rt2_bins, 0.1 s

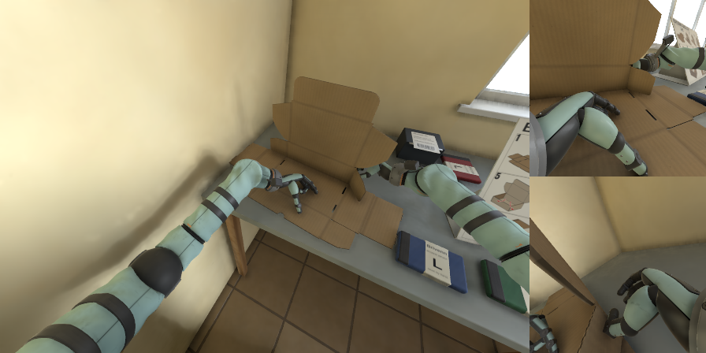R 643 -304 53, 9 92 -39, 100 -9 0, 15, tips 12 20 88, 14 59 92, 5 36 63. L 563 -165 14, -46 -61 -65, -76 64 -7, 58, tips 13 15 101, 14 -74 107, 5 -37 62. Base. Head -3 30. Camera 216 -12 456, 71 -4 -70, -5 -100 1

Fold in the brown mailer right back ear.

0 128 128 128 128 128 128 186 128 128 128 128 128 128 128 128 128 128 128 128 128 128 128 92 133 128 129 128 127 127 128 128 128 128 128 128 128 128
